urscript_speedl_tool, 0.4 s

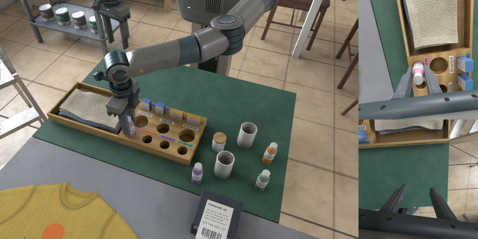R -237 651 975, 0 100 0, -84 0 54, 66. L -159 741 604, 0 100 0, 34 0 94, 31. Camera 1579, 1 76 65, 100 -2 0

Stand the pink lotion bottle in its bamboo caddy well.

speedl(in_tool([0.000, 0.000, 0.000, 0.00, 0.00, 0.00]), a=5) # right
rq_move(123) # right
speedl(in_tool([0.000, -0.001, 0.029, 0.00, 0.00, 0.00]), a=5) # left
rq_move(199) # left
